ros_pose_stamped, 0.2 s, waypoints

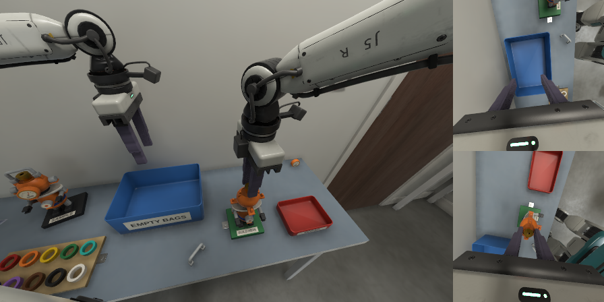R 405 16 202, 0 0 -100, -89 -45 0, 31. L 418 320 257, 0 0 -100, -91 -41 0, 67. Base. Head 13 40. Camera 153 19 529, 75 17 -64, 23 -97 0
right_pose: {position: {x: 0.4051, y: 0.0156, z: 0.2019}, orientation: {x: -0.852, y: 0.524, z: 0.000, w: 0.001}}
right_gripper: {position: 0.0308}
left_pose: {position: {x: 0.4185, y: 0.3195, z: 0.2571}, orientation: {x: -0.839, y: 0.545, z: 0.000, w: 0.000}}
left_gripper: {position: 0.0674}
base: {forward: 0.0000, left: 0.0000, turn_left: 0.000}
head: {pan: 0.230, tilt: 0.699}

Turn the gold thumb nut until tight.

right_pose: {position: {x: 0.4051, y: 0.0156, z: 0.2019}, orientation: {x: -0.949, y: 0.314, z: 0.000, w: 0.001}}
left_pose: {position: {x: 0.4186, y: 0.3196, z: 0.2569}, orientation: {x: -0.839, y: 0.545, z: 0.000, w: 0.001}}
